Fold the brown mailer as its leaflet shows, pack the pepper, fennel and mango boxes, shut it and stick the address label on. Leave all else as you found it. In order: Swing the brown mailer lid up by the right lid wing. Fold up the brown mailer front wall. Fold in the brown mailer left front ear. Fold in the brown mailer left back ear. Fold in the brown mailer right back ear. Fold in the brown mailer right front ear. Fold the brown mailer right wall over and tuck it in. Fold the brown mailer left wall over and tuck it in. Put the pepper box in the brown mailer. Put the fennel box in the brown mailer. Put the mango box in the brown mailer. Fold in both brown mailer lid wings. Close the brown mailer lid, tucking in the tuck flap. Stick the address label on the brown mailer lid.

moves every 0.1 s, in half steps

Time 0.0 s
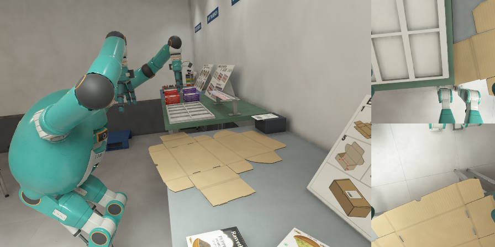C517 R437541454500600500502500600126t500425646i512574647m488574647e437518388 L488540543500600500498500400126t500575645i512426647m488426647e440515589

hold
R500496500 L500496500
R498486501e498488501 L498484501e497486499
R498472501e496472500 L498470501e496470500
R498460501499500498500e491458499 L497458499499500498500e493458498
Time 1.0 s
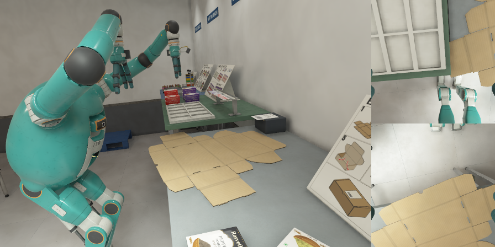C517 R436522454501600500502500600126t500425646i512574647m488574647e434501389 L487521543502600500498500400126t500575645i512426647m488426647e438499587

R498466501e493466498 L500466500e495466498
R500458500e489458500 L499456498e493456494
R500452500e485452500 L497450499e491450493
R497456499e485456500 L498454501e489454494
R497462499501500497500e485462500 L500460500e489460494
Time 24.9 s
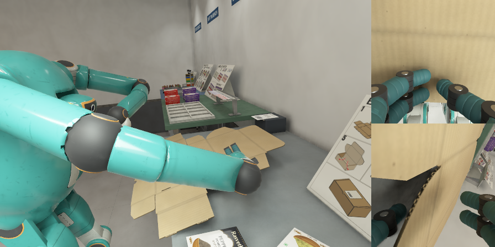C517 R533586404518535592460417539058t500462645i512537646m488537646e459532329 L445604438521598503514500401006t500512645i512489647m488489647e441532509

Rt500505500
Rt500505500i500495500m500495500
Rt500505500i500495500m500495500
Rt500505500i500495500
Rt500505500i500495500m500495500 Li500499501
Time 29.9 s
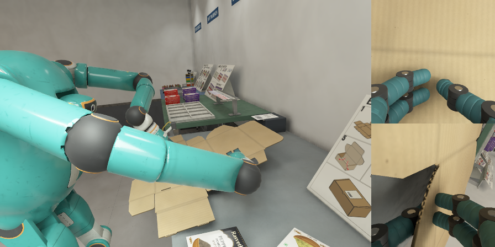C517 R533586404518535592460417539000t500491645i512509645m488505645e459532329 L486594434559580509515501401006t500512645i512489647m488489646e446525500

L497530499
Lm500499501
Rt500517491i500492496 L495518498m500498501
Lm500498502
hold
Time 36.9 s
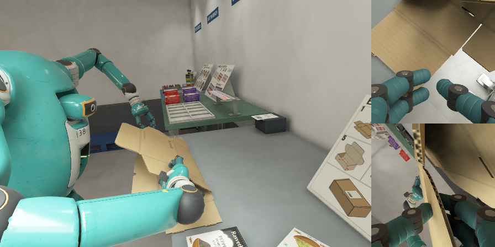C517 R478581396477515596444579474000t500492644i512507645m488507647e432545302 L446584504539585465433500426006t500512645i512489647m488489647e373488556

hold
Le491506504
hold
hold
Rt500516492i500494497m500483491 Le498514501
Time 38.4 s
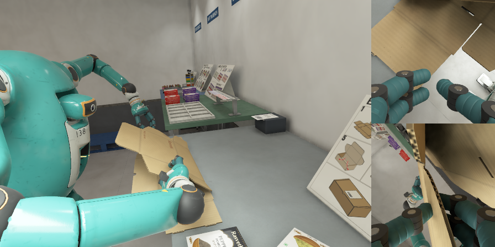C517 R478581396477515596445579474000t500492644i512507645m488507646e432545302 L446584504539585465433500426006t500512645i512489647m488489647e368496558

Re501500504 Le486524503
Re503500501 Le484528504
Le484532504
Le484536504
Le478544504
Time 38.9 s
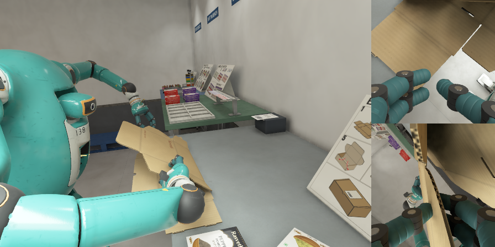C517 R478581396477515596445579474000t500492644i512507645m488507646e432544303 L446584504539585465433500426006t500512645i512489647m488489647e364504559

Le477554502
L502496499e476560499
Le474570495
Le475578491
R500510500500502504500t500515492m500482490 Le478576487
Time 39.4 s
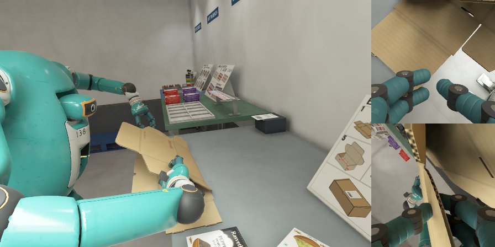C517 R478581396477515596444579474000t500492644i512507645m488507646e432545302 L446584504539585465433500425006t500512645i512489647m488489647e357521558

R504502500503508514500 L492504497496504500500
R509494501504514522500 L487504494493506498500
R509494501504514522500 L483504494491504499500
R509494501504512520500 L482504492491504499500
R509496501504512520500 L482504492491506499500
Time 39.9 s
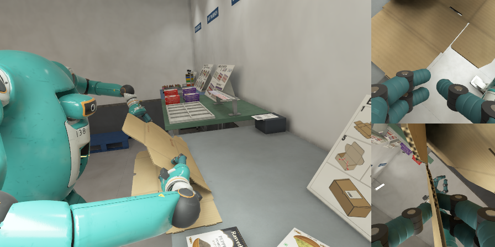C517 R480578396485508599430570484000t500492644i512507645m488507646e430545301 L442585502538582457430496429006t500512645i512489647m488489647e351527556

R511494500504514520500 L481504490490506497500
R516488502500514528500 L474506489488508498500
R522482502497516536500 L469508486484510498500
R529480502495516536500 L467510487484510498500
R531482503495514536500 L464510486484510498500
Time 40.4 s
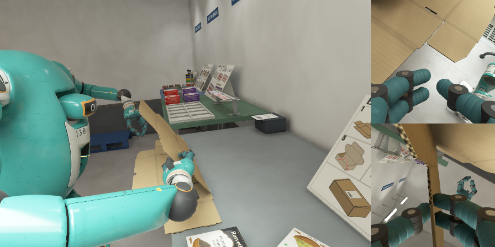C517 R486573397496507600413548494000t500492644i512507645m488507646e430542299 L434586499536575444424489436006t500512645i512489647m488489647e343530553

R531484503495514536500 L464508486484510498500
R533486502492514535500e518468497 L466508485482510498500
R533490502491514536500e521466498 L466508485481510497500
R536492503493514537500e522472502 L467508487484510498500
R533496502499512535500e520484507 L474508489487508499500
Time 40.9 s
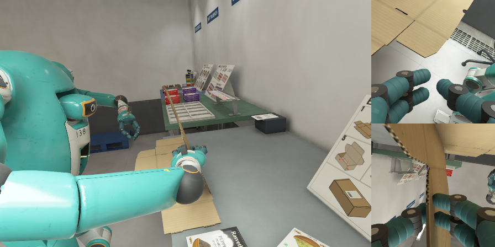C517 R495568399505513599402517502000t500492644i512506645m488506645e435535299 L424588494532564430419481445006t500512645i512489647m488489647e334536548

R530500501501510530500 L484506491491506499500
R517504500500506517500 L491502495
R506506498
hold
R499508498499500503500
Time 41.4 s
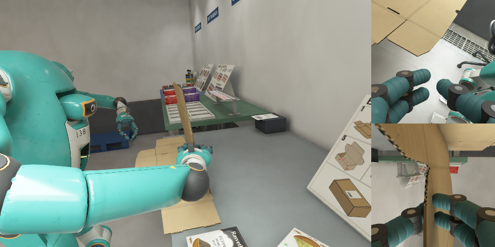C517 R498568399506512599400507505000t500491644i512506645m488506645e437534301 L422589493531562428418480447006t500512645i512489647m488489647e332538547

hold
Ri500496498m500483492
R501508497499502503500t500512495i500497499m500488495
R506508500498504507500t500503499i500499500m500496499 L501502497498500501500
R513508499501504513500t500499500i500501500m500501500 L500506494496500501500
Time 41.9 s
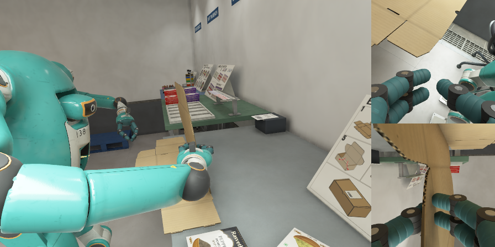C517 R499568399507512599400504507000t500490645i512507645m488507646e437534301 L422589493531561427418479447006t500512645i512489647m488489647e332538547

R520508501501504519500t500498500i500502500m500502500 L501508491494500500500
R524506501501506523500t500497499i500504500m500503499 L502508488492500501500
R523502504502506521500t500496499i500505500m500505499 L500508489493498503500
R520502503503506518500t500486500i500514501m500515500 L500510489494498502500
R519500503502504516500t500479500i500522501m500522501 L500510489494500502500
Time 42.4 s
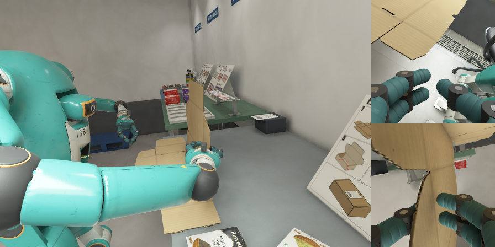C517 R505569400509512599402485511018t500481645i512515645m488517646e441534304 L422592490531557424418475448006t500512645i512489647m488489647e332542545

R514502499501504513500t500474500i500528501m500527501 L500510489493500503500
R510502483501502508500t500472500i500529501m500529501 L500512489492500501500
R508500465t500476500i500527500m500526500 L502510488494498500500
R508500445 L501510487494498502500
R511502429498500501500 L499510487493500503500
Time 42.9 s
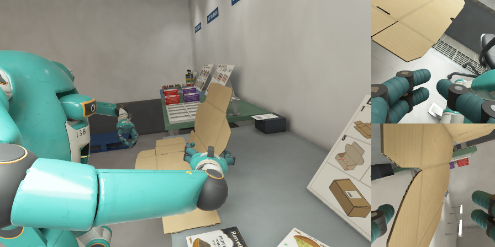C517 R508569391510513599403480512088t500447645i512552647m488552647e441532303 L422594487530552420419470449006t500512645i512489647m488489647e333546543

R509502424495496498500t500497500i500504500 L500510489493500503500
R504502429492492490500 L500510489494498502500
R497504458486484480500 L500510489494498500500
R488506485478474472500 L500510489492500501500
R484506502477472468500 L502510488493500503500
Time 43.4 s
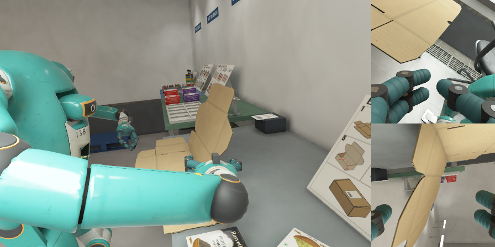C517 R507570379499525597400497499092t500445645i512554647m488554646e441528302 L423597483530547417420465451006t500512645i512489647m488489647e333550541

R481506507476472466500 L502510488494500502500
R481508507474472467500 L499510487494500502500
R481506507474472467500 L499510487493498503500
R481506507477472468500 L500510489493498503500
R481506507477472468500 L500508489494500500500
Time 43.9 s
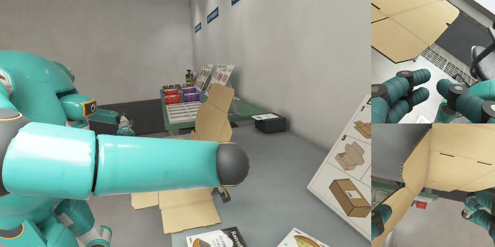C517 R502573380486548587408525471092t500445645i512554647m488554646e444522303 L423599480530542414421460453006t500512645i512489647m488489647e334554539

R480506508476472466500e506466500 L500510489494500500500
R480504508476472466500 L500510489493498503500
R480504508474472467500 L500510489493498503500
R480508510475472469500 L500510489494500502500
R480506510477472468500 L501510487494500500500
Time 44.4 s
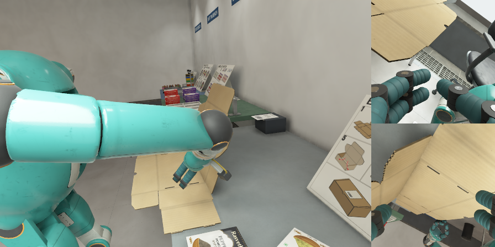C517 R496575382484571569431542441092t500445645i512554647m488554646e445514302 L423602477530537412422456455006t500512645i512489647m488489647e335558536

R480506508476474466500 L501510487492500501500
R480504510476472466500 L500510489493498503500
R479506517475472469500 L500510489494498502500
R476510542473474470500 L500510489494500502500
R471514569472474472500 L500510489493500503500
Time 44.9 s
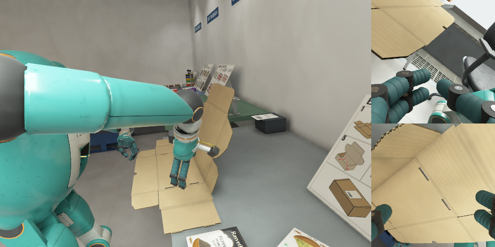C517 R490578389493588547463542417092t500445645i512554647m488554646e446507304 L423605473530532410423452458006t500512645i512489647m488489647e335562533

R471516595473474476500 L500510489493500503500
R471516612472476479500 L502510488494498500500
R471516619472478479500e572494611 L502510488494498500500
R471518619472478479500 L500510489493500503500
R469518618472478479500 L500510489493500503500
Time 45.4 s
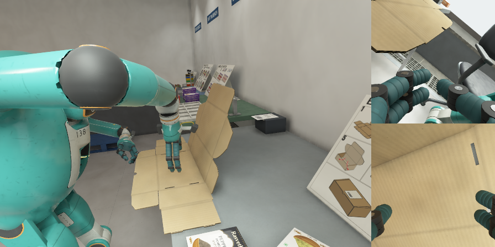C517 R482583418505597522491523403092t500445645i512554647m488554646e463507330 L423607470530526408425447461006t500512645i512489647m488489647e336565530

R469516618472478477500 L500508489494500502500
R470518619472476477500 L499508487494498502500
R471518612473478481500 L500510489492498501500
R474514592479482485500 L499508492
R482510563486488486500 L500506494496500501500
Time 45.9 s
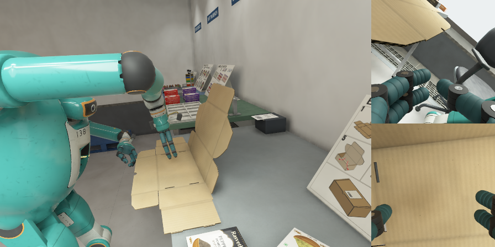C517 R474587446521598502512499401092t500445645i512554647m488554646e469508371 L423609467530521407426444463006t500512645i512489647m488489647e337568526

R491504532493494492500
L501500497
hold
hold
R503516503 L511502496
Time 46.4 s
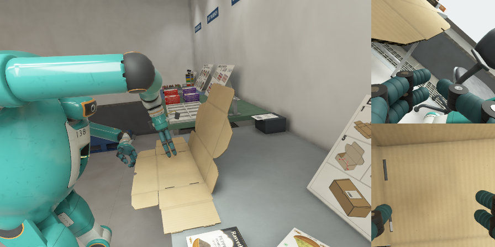C517 R474588448523597500513497401092t500445645i512554647m488554646e467508377 L423610467530521407426444463006t500512645i512489647m488489647e337569526

R509532505500498500500 L525504488
R509540507 L541506479
R507540506 L550506474
R505534502 L554506472500498500500
R500526500 L552506473
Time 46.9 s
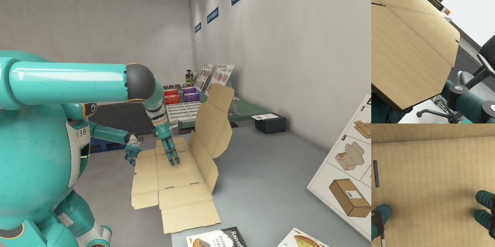C517 R476597450523597500514497401092t500445645i512554647m488554646e467514379 L436611461531520407426444463006t500512645i512489647m488489647e347574524

R500518500 L542506477
R500520500t500499500 L530506484
R499522498m500499501 L517504493
hold
Rt500497501
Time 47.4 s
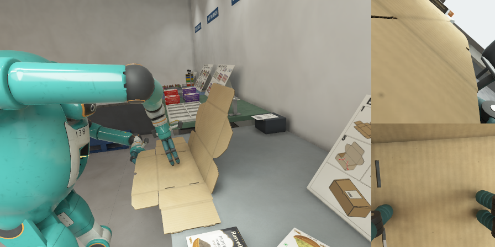C517 R476597450523597501514498401092t500447645i512554647m488556645e466514379 L441612458531521407426444463006t500512645i512489647m488489647e353577522

Rm500497502
hold
Rt500496501m500496502
L504498500
Rm500496502 L507498502
Rt500496500m500496502
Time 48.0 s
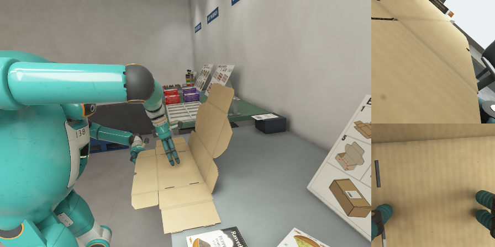C517 R476597450523597501514498401092t500446646i512554647m488555646e467514379 L441612458531521407426444463006t500512645i512489647m488489647e353577522

Rt500495500 L504498500
Rm500496502
hold
hold
Rt500495499m500496501 L497488499
L490474497
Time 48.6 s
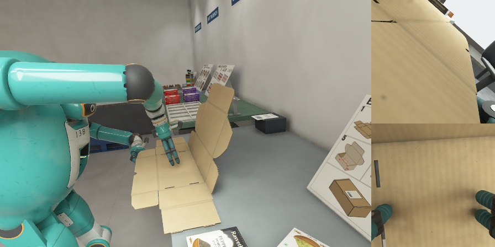C517 R476597450523597501514497401092t500446646i512554647m488555647e467514379 L441611458531520407426444463006t500512645i512489647m488489647e353576523

L488466498
L489464500503500501500
Rt500495500m500496502 L494464500505496502500
L496466500510492503500
L500464500512490504500
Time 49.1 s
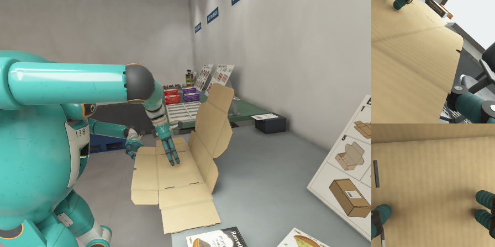C517 R476597450523597500514497401092t500445645i512554647m488554647e466514379 L438602457534525409428445458006t500512645i512489647m488489647e348572528

Rm500496501 L502462499513490506500
L506462500513490506500t500501501i500501499
L512462502513490506500
L516460502513490506500i500506497
Rt500495500 L518462502513490506500
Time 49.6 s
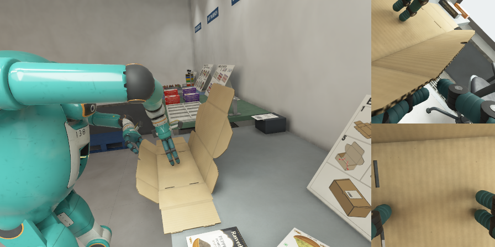C517 R476597450523597500514497401092t500445645i512554647m488554647e466514379 L440593458540538417436446445009t500513646i512485648m488489647e349563537

L524466501515490505500i500506497
R500522500501498502500 L529468504515490505500i500506498
L532472505514490508500
L536478505514488508500
L542482507516488507500i500500501
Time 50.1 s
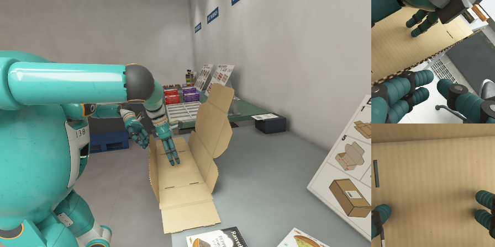C517 R476597450523597501514497401093t500444645i512554647m488554646e466514379 L447584458545550427446450432005t500513646i512493645m488489647e359559542

L543486507514490508500t500500499i500498501
L543492507512492508500i500497502
L540500508511494506500i500496502
L529504508509496505500i500495502
L516506507i500494502
